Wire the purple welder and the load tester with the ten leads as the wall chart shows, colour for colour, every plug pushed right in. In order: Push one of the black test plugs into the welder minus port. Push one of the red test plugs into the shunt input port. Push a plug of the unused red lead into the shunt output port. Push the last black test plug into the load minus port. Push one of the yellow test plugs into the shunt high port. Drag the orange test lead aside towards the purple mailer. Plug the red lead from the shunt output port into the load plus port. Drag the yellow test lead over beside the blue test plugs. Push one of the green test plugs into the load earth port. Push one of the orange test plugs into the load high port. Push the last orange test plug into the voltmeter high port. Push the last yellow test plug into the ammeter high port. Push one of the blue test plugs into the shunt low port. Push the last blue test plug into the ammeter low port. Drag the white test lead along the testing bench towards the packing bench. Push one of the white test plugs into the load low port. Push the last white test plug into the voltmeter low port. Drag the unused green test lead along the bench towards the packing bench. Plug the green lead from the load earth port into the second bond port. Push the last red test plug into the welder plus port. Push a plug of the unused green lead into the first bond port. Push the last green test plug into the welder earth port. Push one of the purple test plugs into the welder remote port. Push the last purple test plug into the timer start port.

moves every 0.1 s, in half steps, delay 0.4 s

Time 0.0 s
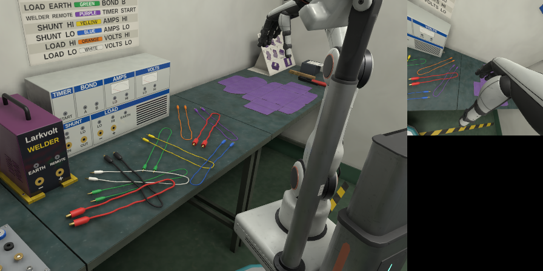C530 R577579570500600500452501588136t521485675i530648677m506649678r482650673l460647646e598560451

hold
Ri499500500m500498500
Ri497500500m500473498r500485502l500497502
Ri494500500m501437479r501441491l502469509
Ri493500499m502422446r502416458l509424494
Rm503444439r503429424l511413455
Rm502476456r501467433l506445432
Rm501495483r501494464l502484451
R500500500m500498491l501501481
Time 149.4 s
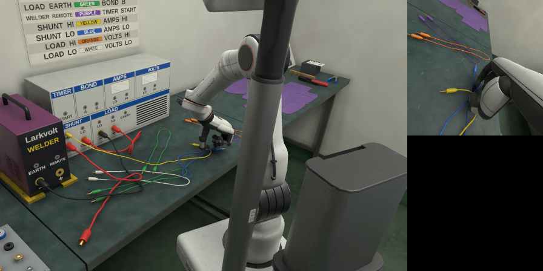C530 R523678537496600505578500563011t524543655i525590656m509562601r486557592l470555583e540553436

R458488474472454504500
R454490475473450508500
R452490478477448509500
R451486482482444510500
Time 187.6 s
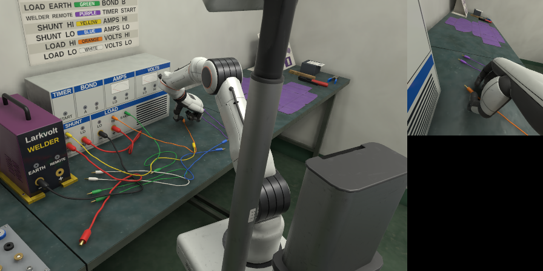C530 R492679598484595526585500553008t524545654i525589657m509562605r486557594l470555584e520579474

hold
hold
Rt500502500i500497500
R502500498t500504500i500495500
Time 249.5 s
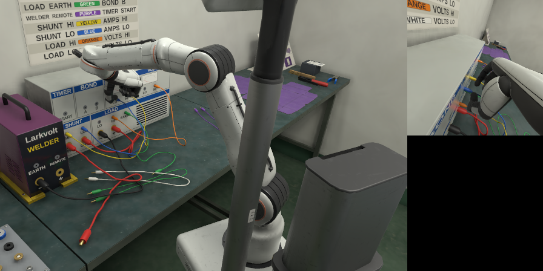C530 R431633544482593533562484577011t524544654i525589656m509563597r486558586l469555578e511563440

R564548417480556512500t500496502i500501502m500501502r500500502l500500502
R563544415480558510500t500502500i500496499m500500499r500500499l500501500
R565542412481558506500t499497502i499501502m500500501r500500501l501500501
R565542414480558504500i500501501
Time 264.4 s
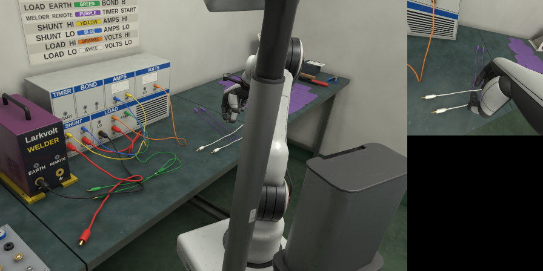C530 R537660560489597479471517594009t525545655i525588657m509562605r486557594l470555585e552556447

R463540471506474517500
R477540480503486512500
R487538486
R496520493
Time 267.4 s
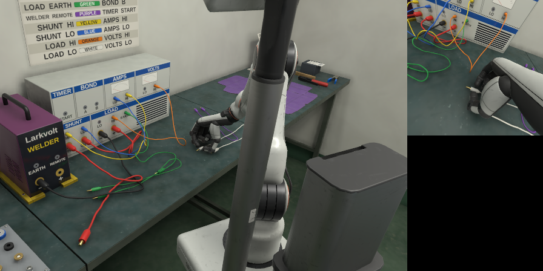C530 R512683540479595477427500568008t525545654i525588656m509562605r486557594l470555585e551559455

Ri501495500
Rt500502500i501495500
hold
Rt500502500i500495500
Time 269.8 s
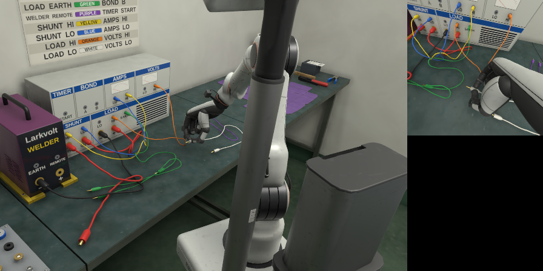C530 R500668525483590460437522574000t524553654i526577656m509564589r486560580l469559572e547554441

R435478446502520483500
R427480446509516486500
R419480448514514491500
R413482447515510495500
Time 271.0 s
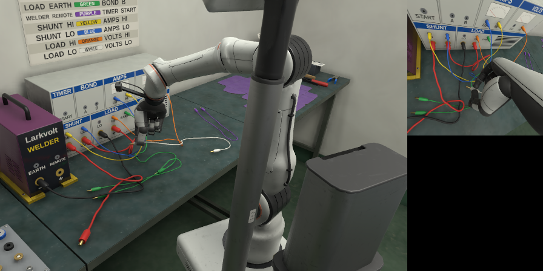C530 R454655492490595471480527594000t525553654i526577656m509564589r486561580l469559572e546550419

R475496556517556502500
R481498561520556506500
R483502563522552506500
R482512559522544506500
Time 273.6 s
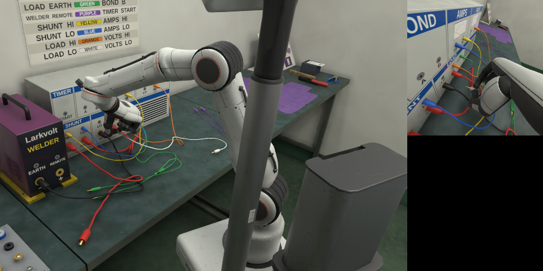C530 R432659519477595520564500577000t525553654i526578656m509564588r486561579l468559572e514560434

R502498500
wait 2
R490498508
R474500522
R464502530498500498500
R460500533t502512494i502490494
R462498531t502514493i502487493
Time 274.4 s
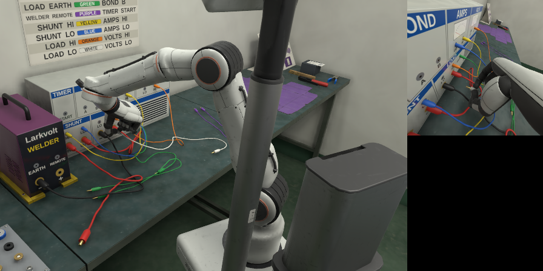C530 R432659519477595519564500577000t525553654i526578656m509564588r486561579l468559572e514560434

R469498525500500500500t503517491i503485491
R479498519t503519490i504483490
R488498513t503521488i504480488
R497498505i504481488l501500500
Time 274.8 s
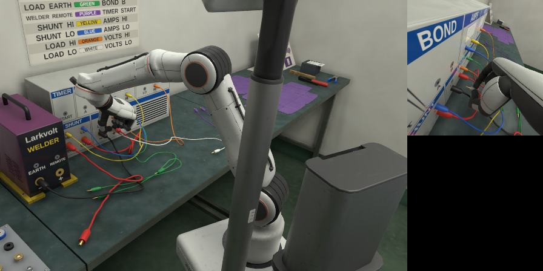C530 R424659525478596518564500577000t525553654i526578656m509564588r486561579l468559572e507565439

Rt502517491i503485491m500501499r500501499l501501499
Rt502512494i502489494m500501498r500501498
Rt502510495i502491495m500500499r500501499
hold
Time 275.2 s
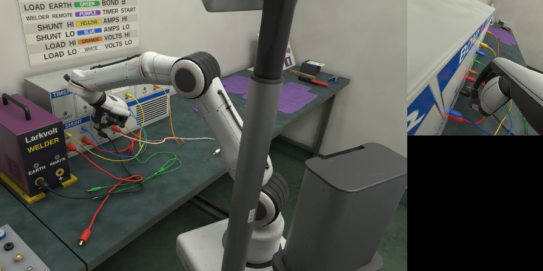C530 R419659530478596518564500576000t525553654i526578656m509564588r486561579l468559572e502569442

R498496502m500499501r500500501l501499501
R495494503
R493496506
R493498506
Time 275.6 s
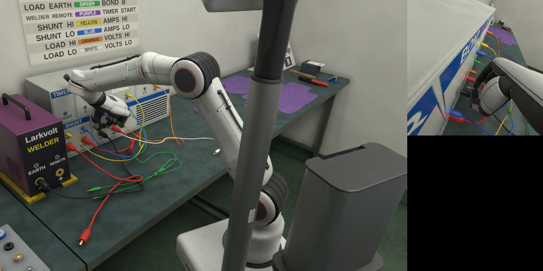C530 R419659530478596518564500577000t525553654i526578656m509565587r486562578l468560571e502569442

R493498506
R495498505
R497496505
hold
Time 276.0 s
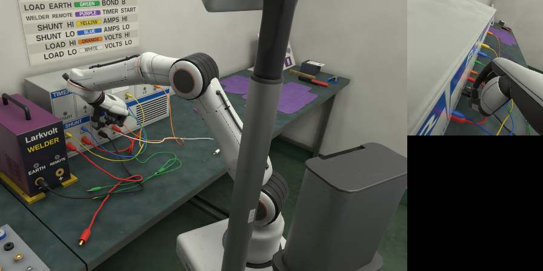C530 R417659531478596518564500576000t525553654i527578656m509564588r486562579l469560572e501570443

hold
R502498500
hold
hold
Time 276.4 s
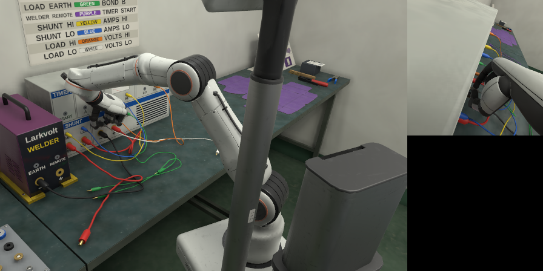C530 R416659532478596518564500576000t525553654i527578656m509564588r486562579l469560572e499572444

hold
hold
R500498500
R498498502502500502500t502512494i502489494m500500501r499500500
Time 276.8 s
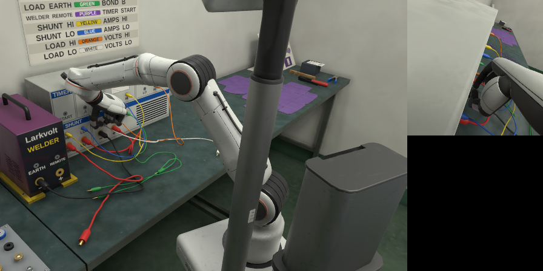C530 R415659532478596518564500576000t525553654i527578656m509564588r486562579l469560572e499572444

R497498505t502514493i502487493
R495498505503500503500t503517491i503485491
R493498506503502503500t503519490i503482489
R495498505503506503500t503521488i503480487
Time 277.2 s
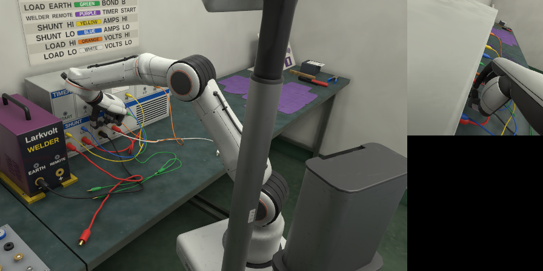C530 R415659532478596518564501576000t525553654i527578656m509564588r486562579l469560572e499572444

R491496506503506503500t504523487i501477485
R491498506500506502500
R491498508500508500500i504478485
R491498508500508500500i505478486
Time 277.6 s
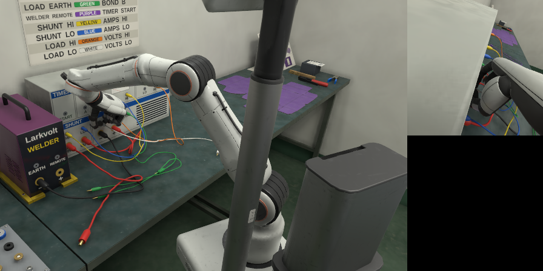C530 R415659533476595520565500576000t525553654i530578657m509564589r485562579l469560572e499572444

R492500510500508500500
R492500510500508500500
R491500508
R493500508500502500500
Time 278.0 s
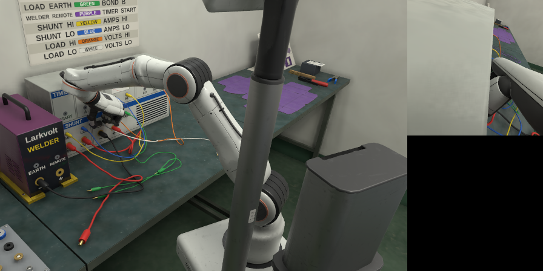C530 R413659534476595522569500572000t522553654i526578656m509564589r485562579l469560572e497574445

hold
hold
R497500507500494500500t504513494i503487493
R501500504500488500500t500501499i500498499l500500501
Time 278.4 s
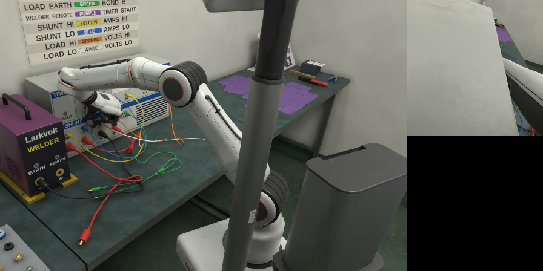C530 R412659534478595523573500568000t521554653i526578657m509564589r485562579l469560572e494577446

R503500503500486500500t500499500i500501500l500500501
R504500499500488500500t500498500i499502500l501500500
R504502499500492500500t501498500i500502500l501500500
R507498496500494500500t500497500i499503500
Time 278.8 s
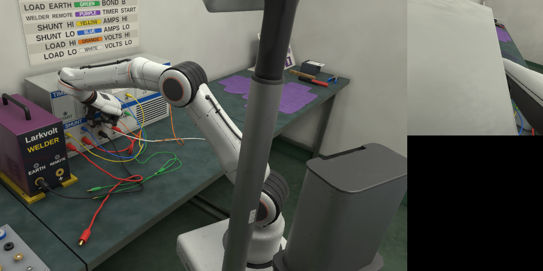C530 R412659534477595523572500570000t521554654i526578657m509564589r485562579l469560572e495576445

R516478488t501491501i498509500m500499505r500499502l500499502
R527454476500498500500t503491501i499509500m500497510r501497508l501497507
R537442453501490496500t503496501i499506500m500498512r500498505l501498505
R543442432502480489500i500501500m500499510r500498509l501498507
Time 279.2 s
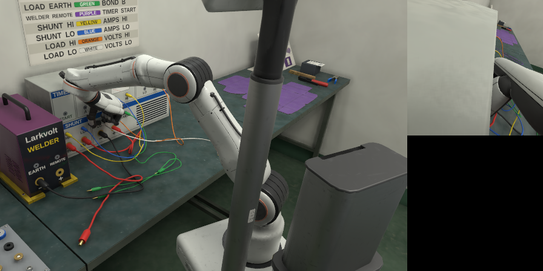C530 R412659535475594521566500576000t521551653i526580656m509564589r485562579l468560572e498573445

R539442414504468481500t501502500m500501507r500498507l500500504
R535442407505458474500m500500503l500501504
R536448408506452472500m499501502r500500503l501500502
R542454417503450469500r500500502l501500502
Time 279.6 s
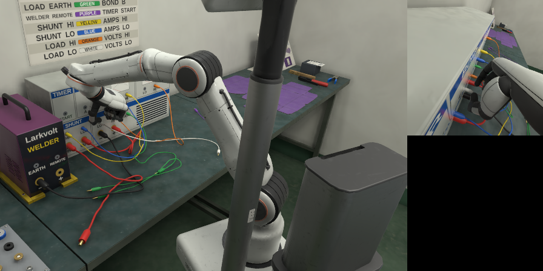C530 R417651529475595521562499579011t523543654i525589657m509561598r486559585l469557577e505566440

R553466431501452465500l501499501
R564478445496454462500m500500501l501499501
R573494468490460461500
R576506494481468461500l501499501
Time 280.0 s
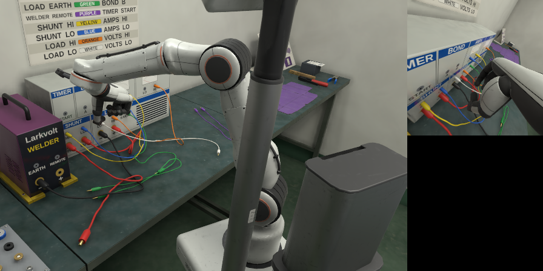C530 R426640510485597519535487593009t524545654i525589657m509561604r486557592l469557582e521556428

R578518518472478465500
R577526535465484469500
R572530550460490476500
R566530557458492485500
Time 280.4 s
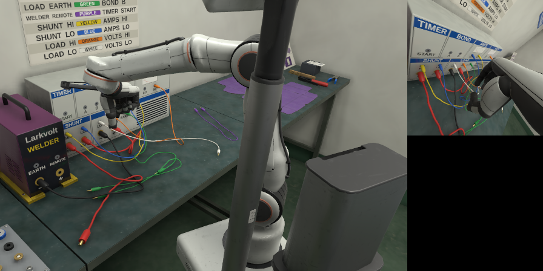C530 R440635498506599515498485599009t524545654i525589657m509562605r486557594l470556584e536551421

R565532564458492493500
R563530564459492501500
R562526569460492506500
R563522572462490512500
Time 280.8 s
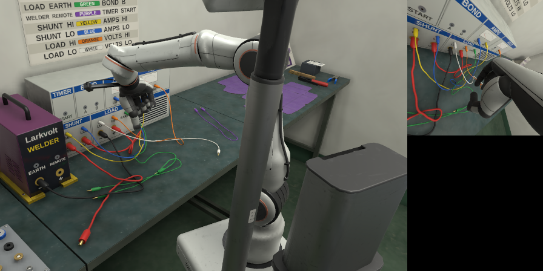C530 R457640503527596493484512598009t524545654i525589657m509562605r486557594l470555584e536552424

R565520574467486519500
R569520573473484524500
R574518570477482527500
R579516565482480530500
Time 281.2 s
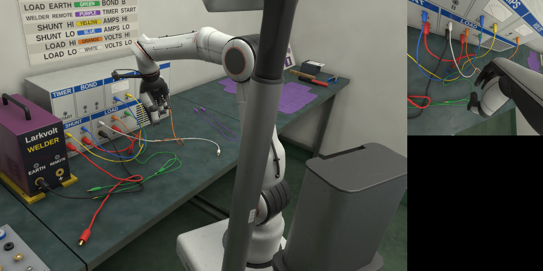C530 R470647515530588464478543588009t524545654i525589657m509562605r486557594l470555584e531555436

R582514556488478531500
R586516547494476530500
R586518539498472531500
R584518529502468530500
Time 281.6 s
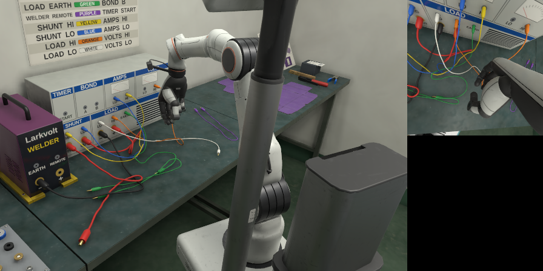C530 R484651531521582447460557572009t524545654i525589657m509562605r486557594l470555584e533560452

R584518521506466529500
R580520511510466528500
R576524502512466528500
R573526497516464527500
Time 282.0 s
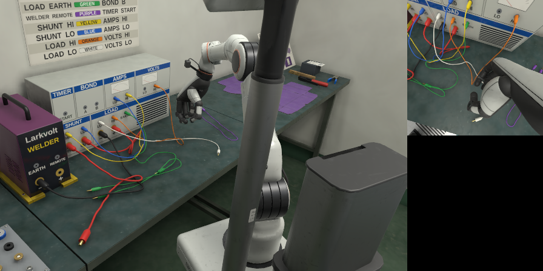C530 R501655541512582445435548558009t524545654i525589657m509562605r486557594l470555584e540564463

R565528490518464527500
R556532486518466525500
R546540486517472521500
R534544485514480515500
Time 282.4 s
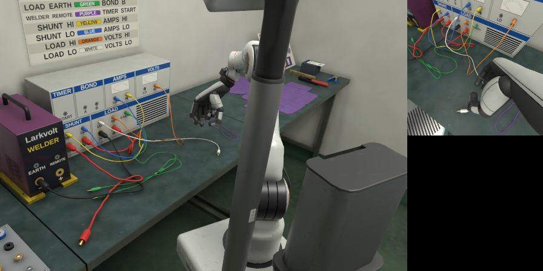C530 R518660545505588453413527541009t524545654i525589657m509562605r486557594l470555584e549567467

R517540486508488509500
R506532490
R503518493
R500504498
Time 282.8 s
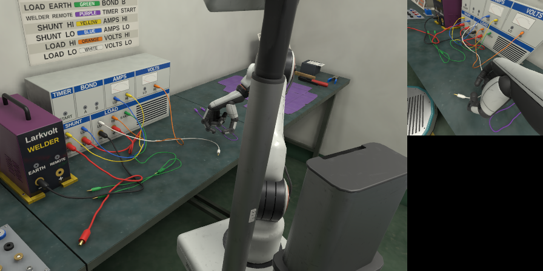C530 R530667544497594467402504520009t524545654i525589657m509562605r486557594l470555584e556568469

R500498498
hold
hold
hold
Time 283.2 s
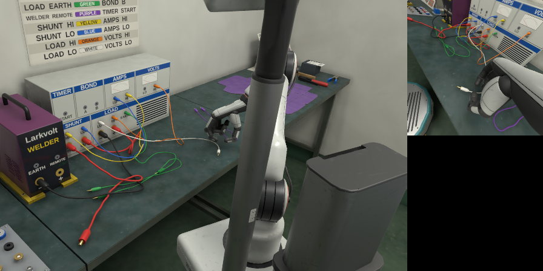C530 R532675542495595470401500515009t524545654i525589657m509562605r486557594l470555584e557569471

hold
hold
hold
R498498498
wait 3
R496510482500498500500
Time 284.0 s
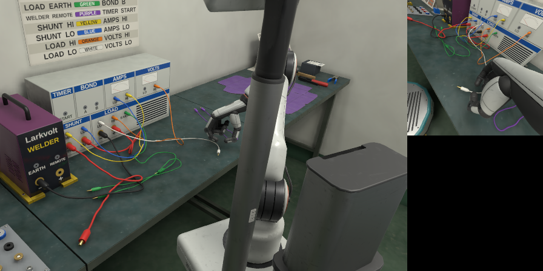C530 R532675542496595470401500515009t524545654i525589657m509562605r486557594l470555584e557569470

R491520469
R488526464500496500500
R489524468
R493522479
R498518492
